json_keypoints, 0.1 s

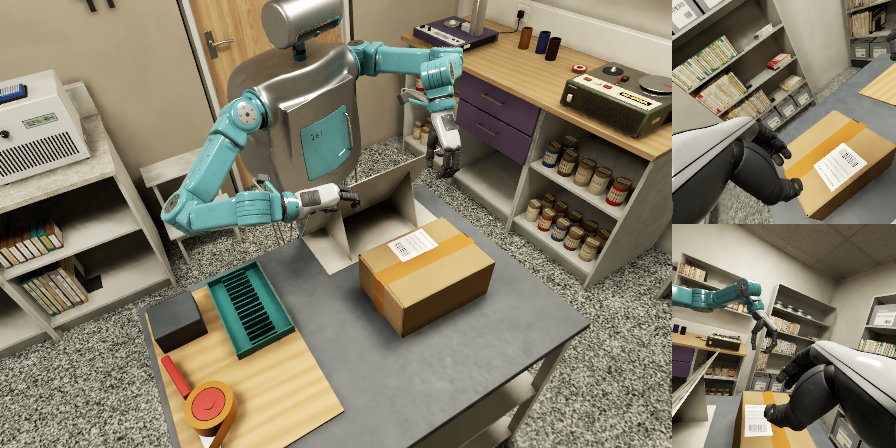R 450 -265 338, -3 66 -75, 68 56 47, 34, tips 15 22 124, 22 71 125, 4 72 125. L 536 -17 336, -12 -13 -98, -94 35 7, 31, tips 15 -25 124, 21 -70 125, 4 -71 125. Base. Camera 976 -769 972, -54 49 -69, 72 69 -7
{"right": {"points": [453.1, -344.7, 428.2, 431.3, -280.4, 325.7, 468.0, -250.3, 350.9], "thumb": [15.4, 22.4, 124.0], "index": [21.5, 70.9, 124.9], "middle": [4.3, 71.5, 124.8]}, "left": {"points": [550.5, -0.5, 454.0, 512.2, -7.8, 337.7, 559.6, -25.4, 334.3], "thumb": [15.2, -25.1, 123.9], "index": [21.0, -70.5, 125.1], "middle": [3.9, -71.0, 125.1]}, "base": [0.0, 0.0, 0.000]}

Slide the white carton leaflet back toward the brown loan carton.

{"right": {"points": [453.3, -344.7, 426.5, 421.1, -278.4, 328.1, 465.3, -253.3, 345.1], "thumb": [15.5, 22.2, 124.1], "middle": [4.3, 71.6, 124.7]}, "left": {"points": [545.8, 52.6, 447.9, 495.4, 31.7, 337.7, 546.3, 16.5, 330.3], "thumb": [15.2, -22.6, 124.2], "index": [21.0, -71.8, 125.1], "middle": [3.9, -71.1, 125.1]}}
